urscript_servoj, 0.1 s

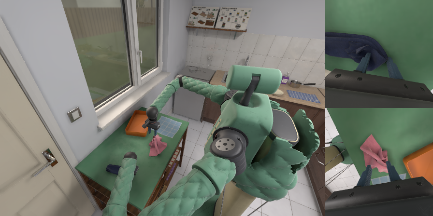R joints 84 32 -96 122 80 -85 2, 587 1 982, 0 0 -100, 100 -3 0, 42. L joints 67 62 -97 121 57 -70 -18, 618 299 817, 15 1 -99, -98 -10 -15, 47. Torso joints 752. Base. Camera 178 721 1824, 34 -74 -58, -90 -43 2
servoj([1.4580, 0.5595, -1.6719, 2.1255, 1.3964, -1.4814, 0.0393]) # right
rq_move(158) # right
servoj([1.1730, 1.0802, -1.6859, 2.1089, 0.9970, -1.2206, -0.3208]) # left
rq_move(146) # left
set_torso([0.752])
set_base([0.000, 0.000, 0.0000])

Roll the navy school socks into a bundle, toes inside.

servoj([1.1720, 1.0762, -1.6856, 2.1022, 0.9884, -1.2188, -0.3195]) # left
rq_move(167) # left
set_base([0.000, 0.000, -0.0001])
